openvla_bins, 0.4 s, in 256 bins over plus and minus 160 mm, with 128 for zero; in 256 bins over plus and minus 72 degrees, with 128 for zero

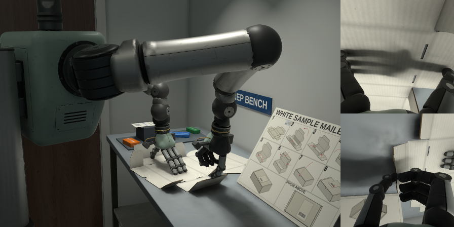R 141 196 1189, -11 92 38, -54 -37 76, 0, tips 0 -5 147, 23 11 108, 0 12 109, -23 11 108. L -18 215 1447, 8 97 24, -55 -16 82, 126, tips 0 103 124, 23 -103 128, 0 -102 128, -23 -103 129. Base. Camera 1391, 0 -98 -21

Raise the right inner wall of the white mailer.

109 120 156 128 128 128 1 128 131 126 128 128 128 128 128 128 128 128 128 128 128 128 128 128 128 255 128 128 128 128 128 128 128 129 128 128 128 128 128 128 128
